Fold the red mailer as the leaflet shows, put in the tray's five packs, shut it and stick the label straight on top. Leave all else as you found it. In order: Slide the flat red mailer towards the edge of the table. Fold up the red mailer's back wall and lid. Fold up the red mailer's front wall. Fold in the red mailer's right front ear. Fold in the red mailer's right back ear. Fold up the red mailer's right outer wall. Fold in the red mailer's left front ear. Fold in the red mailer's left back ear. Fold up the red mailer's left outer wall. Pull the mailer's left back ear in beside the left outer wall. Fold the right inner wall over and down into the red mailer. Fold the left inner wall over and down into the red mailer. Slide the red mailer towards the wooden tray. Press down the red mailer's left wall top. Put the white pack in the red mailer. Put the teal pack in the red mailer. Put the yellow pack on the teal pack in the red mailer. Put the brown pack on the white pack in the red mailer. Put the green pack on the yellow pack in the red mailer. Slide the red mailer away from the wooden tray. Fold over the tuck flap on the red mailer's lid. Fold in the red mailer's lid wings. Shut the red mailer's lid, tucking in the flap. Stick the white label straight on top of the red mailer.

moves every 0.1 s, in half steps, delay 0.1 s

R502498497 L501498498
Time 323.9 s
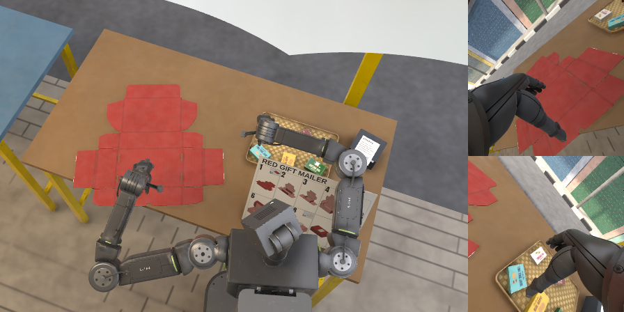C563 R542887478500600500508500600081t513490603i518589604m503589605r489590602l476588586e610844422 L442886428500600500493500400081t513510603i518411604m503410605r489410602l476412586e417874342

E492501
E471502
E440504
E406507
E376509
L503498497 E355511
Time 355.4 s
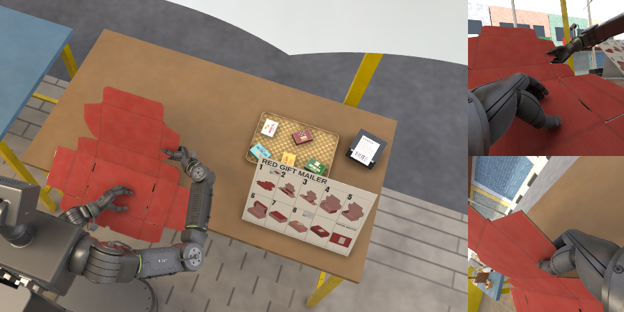C563 R454895461403508524525548584000t514533604i519544606m503545605r489547602l477544592e477882357 L416931426580558512470557423048t514490605i517430605m504430605r493429601l480427591e314903364

R487530466534498481500 L501506512457500517500
R487524464530498482500 L500506508466500513500
R487518466527498485500 L500508506476500510500
R488512470523498486500t499511496m501496498l500498499 L499508504483500506500
R488510468523498486500 L499508504485500506500
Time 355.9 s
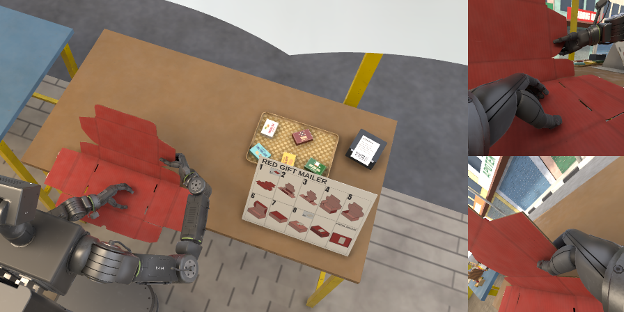C563 R452900455405515526529523593000t514533604i519543606m503545605r489547602l477544592e472888348 L417931427574567494465531412047t516490605i517430605m504430605r492429602l479427591e311903372

R487506464527500483500
R483504457532500481500
R482502453536500480500
R481502449538500478500t499511496l502498499e466522449
R481506451538500478500e463522452
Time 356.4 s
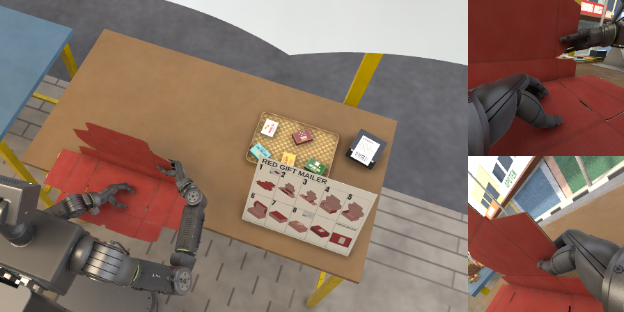C563 R449901447407521530530499595000t514533604i519543606m504545605r489547602l476544592e467892339 L417931427572568489464524410047t517490605i517430605m504429605r492429602l478427591e311903375

R482508453536500478500
R486508469525500485500
hold
R497502495
Rl501499500
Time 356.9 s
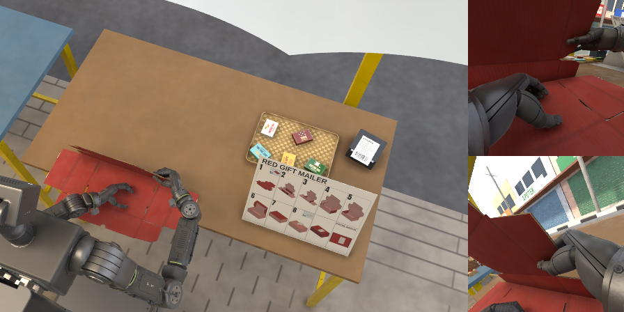C563 R446902439410526536529475592000t513532604i519543606m504545605r489547602l477544592e460896332 L417931427572568489464524410047t517489605i517430605m504429605r491428602l478427591e311903375

hold
R497502497502500499500
R492506486513500493500
R486512471525502485500
R483516459534502481500
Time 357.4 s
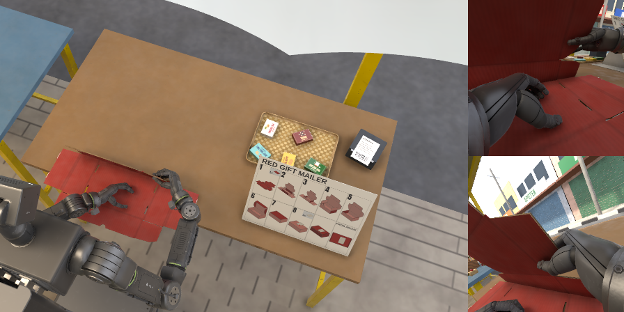C563 R446903438411526536528470591000t513532604i519543606m504545605r489547602l478544592e459896331 L417931427572568489464524410047t517489605i517430605m504429605r491429602l478427591e311903375

R480518456536502480500
R481522457538502478500
R481526459538504478500
R481528459538504480500
R482528463536504480500 L498510501
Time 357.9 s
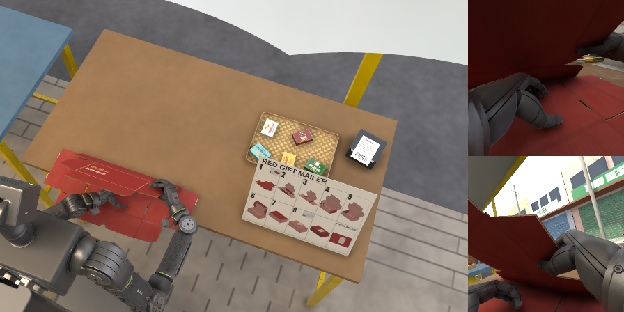C563 R442907429416528546524443579000t513532604i519543606m504545605r489547602l478544592e447900325 L417931427572568490464525410047t517489605i517430605m504429605r491428602l478427591e311903374

R487520474526502487500
R493510489t501512496
R500496508493498504500
R507484525478498512500
R511476534467496517500
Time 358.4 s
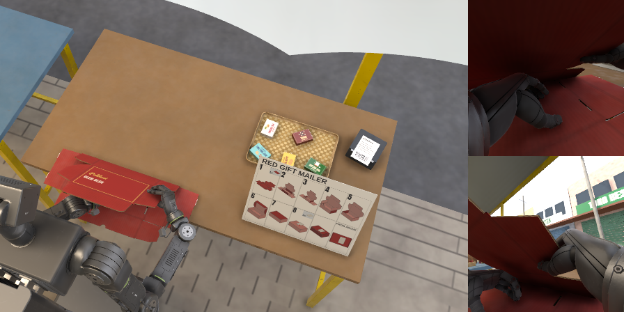C563 R441910426418528550521433571000t512532605i519542606m504544605r489547602l478544592e440902325 L417931427572568490464525410047t517489605i517430605m504429605r492428602l478427591e311903374

R512474538464496520500
R512474540464496520500t502513495l499499499
R512476540464498520500e562480517
R513480542464498520500
R513484542464498520500
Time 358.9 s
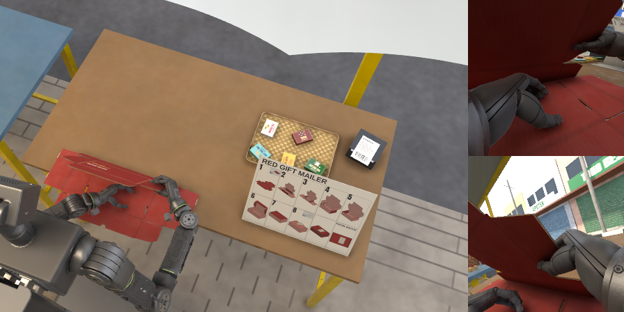C563 R444905434412527540526457587000t513532604i519542606m504544605r489547602l477543591e451899327 L417931427572568490464525410047t517489605i517430605m504429605r491428602l478427591e311903374

R515486544464498520500
R515488544464498520500t502510497i499494498m500498499l500501500
R516490547462500520500t500503499i499498499m500499500l500500501
R517494549460500521500t500499500i500501500m500501500r500501500l500501500
R517498551460500523500t500499500m500502500r500502500
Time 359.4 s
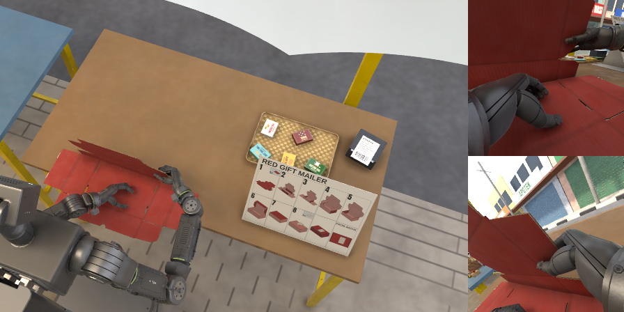C563 R447902443408523531529487595000t513530605i518542605m504544605r489547602l477544592e463894334 L417931427572568490464524410047t517489605i517430605m504429605r491428602l478427591e311903374

R517500551458502523500t500501500m500501500r500501500l500500499
R517504551458502523500t500501500i500502501m500501500r500501500l500501500
R525506547460502521500t500498499i500506501m500504500r500504500l499504500
R552506524473502515500t500491499i501517499m500510500r500509500l499510500
R586504498t500485499i500522498m500513500r500511500l498514501
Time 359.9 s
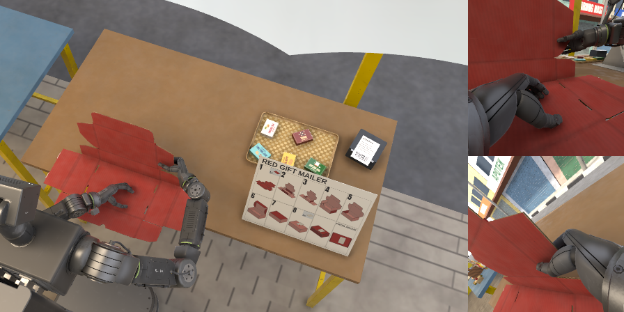C563 R452902453405515526529520594005t513528605i518545606m504548605r489550602l477547591e471889346 L417931427572568490464524410047t517489605i517430605m504429605r491428602l478427591e311903374

R609504476t500484500i499521497m500514501r500514501l499515501
R612502471t500491500i499511499m500511500r500511501l500511501
R579500478t500497500i499503501m500507500r500506500l501509500
hold
R510498497
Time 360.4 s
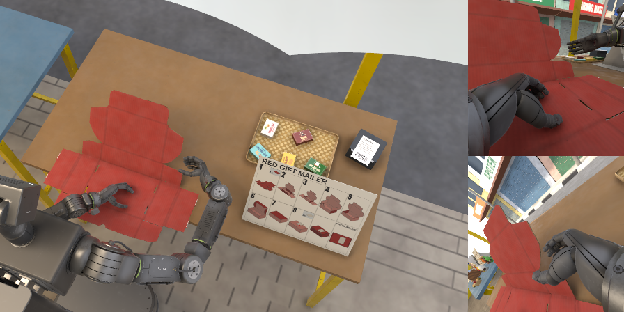C563 R472903449404514526529524593041t513513604i518567605m504565605r489566602l477566592e476884349 L417931427572568490464524410047t517489605i517430605m504429605r491428602l478427591e311903374

Ri500499500
hold
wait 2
R498502501
R499502502
hold
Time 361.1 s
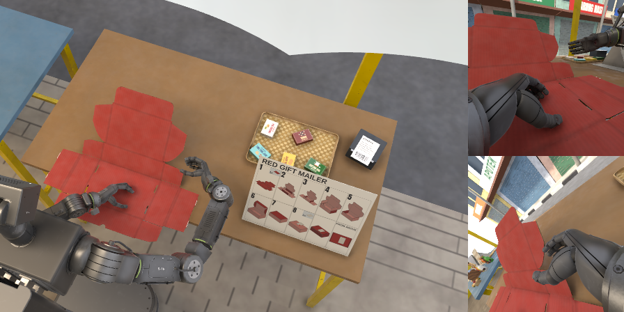C563 R472903449405514526529524593040t513513604i518566605m504566605r489566602l477568592e476884349 L417931427572568489464524410047t517489605i517430605m504429605r491428602l478427591e311903375

hold
hold
R489502457506492490500t500503500i500497500m500498500r500497500l500499500 L500492508503506505500t495498500i500503500m500503500r498503500l499502500e492498531
R478504417510484483500t500505500i500495500m500493500r500495500l500494500 L500476516507512511500t496489499i500510500m500508500r498506500l499506500
R472506383513478478500i500495500m500495500l500491500e513494398 L496472526513522517500t497476495i500516498m500511499
R469504374512474476500t500506500i500493500m500494500r500493500l500490500 L492478525516528521500t502466488i500521495m500513497r500506500l500506500
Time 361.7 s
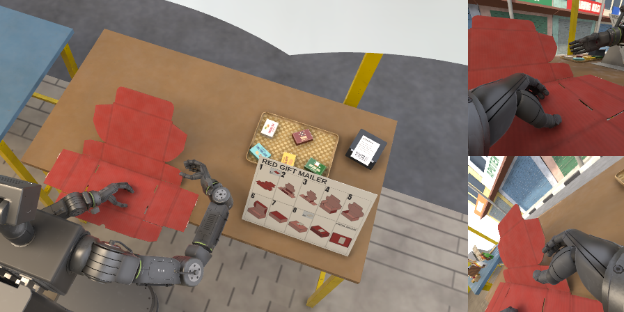C563 R471904444404518523527521594035t513515604i518563605m504563605r489564602l477566592e477884344 L417930428570570488461524411040t514486605i517434605m504433605r490431602l477430591e310903378

R469504372512472476500t500510500i500490500m500494500r500490500 L490490525518532522500t503469487i500519495m500512497
R467506374509472479500t500503500i500495500r500495500l500495500 L490496525518532522500t498514504i500495502m500499501r500502500l500504500
R468508376507472480500t500503500i500495500m500495500r500495500l500494500 L491498527517534525500m500496503r500505500l500504500
R466512377504472483500t500503500i500495500m500495500r500495500l500494500 L490496525517534525500t498517507i500495502m500499502r500502500
R461528382502476491500i500495500m500495500l500495500 L490496525517534525500t500501501m500500501r500506500l500505500
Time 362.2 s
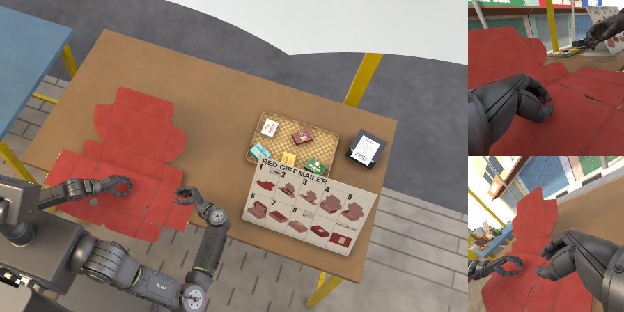C563 R465906417406533508512510599019t513523604i518553605m504554605r489554602l477554592e478880322 L416927433555582484438527426016t513472602i518445604m504442605r490438602l477437591e306898400

R457548389499482502500t500504500i500495500m500495500r500495500 L490496525519532524500t501487497i500506499m500503499r500508500l500507500
R452562395495488512500t499504500m500496500e466500439 L492496525519532524500t500497500i500503500m500504500r500504500l500504500
R451568399494494516500t499504500m500497500e458504443 L492496525517532525500t499500501i500503501m500505500r500505500l500505500
R452574403495500520500t500505500e451510447 L491496523516534523500t499502502i500502501m500504500r500504500l500504500
R457578412495508522500t501508497i500495498m500498499 L491496523516532523500t500499501i500504500m500505500r500504500l500504500
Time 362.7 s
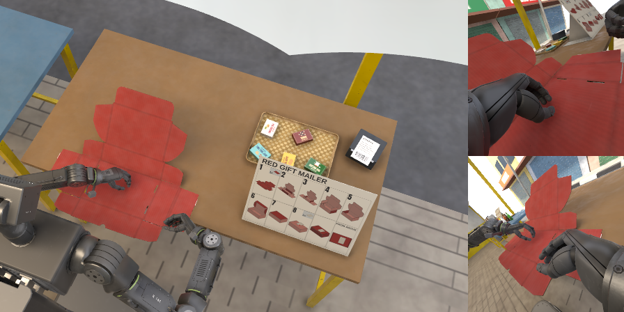C563 R456915394405532497500511599006t512528604i518547606m504547605r489547602l477549592e473878306 L414927439535593485418522447012t513471604i518447605m504446605r490446602l477445591e306889418

R465576435495514520500t500502500i500500499m500499500 L492498518515528519500t500499500i500502500m500501500r500504500l500504500
R475572459496518517500i500501500m500500501 L494498516512522515500t501489496i500507498m500503499r500504500l499504500
R484568477498520515500 L495500512510518514500t500498500i500502500m500502500r500501500l500501500
R483566484498522515500 L495502512508518514500t500494498i500503499m500502499r500502500l500501500
R470570489503526518500m500500499 L495504514510522516500t502483492i499509496m500505498r500501500
